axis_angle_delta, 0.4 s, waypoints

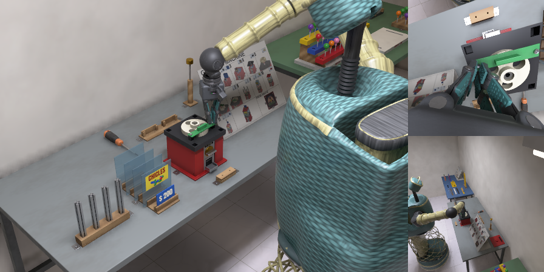R 623 10 184, 3 -1 -100, 36 93 0, 8. Base. Camera -712 978 1191, 68 -48 -55, -58 -82 0

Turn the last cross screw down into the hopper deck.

position: -0.9 -0.7 -0.1; rotation: 0.00 0.00 -1.00 48.7; gripper: 0.0
base: 0.0 0.0 0.0
